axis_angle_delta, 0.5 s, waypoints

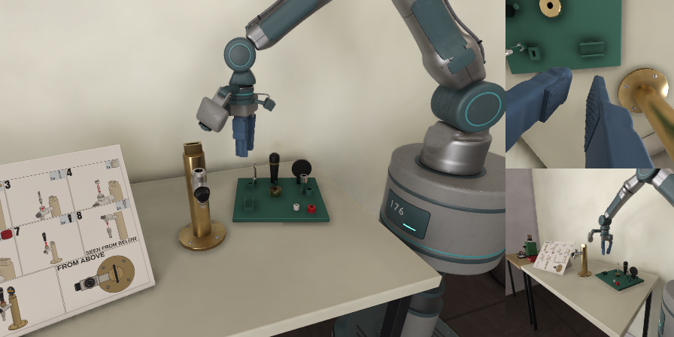R 578 -199 184, 1 1 -100, 69 72 1, 20. Base. Camera 823 519 497, -32 -84 -43, -93 36 -2

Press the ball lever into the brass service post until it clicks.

position: -7.4 -9.7 -5.3; rotation: -0.02 0.00 1.00 24.5
base: 0.0 0.0 0.0
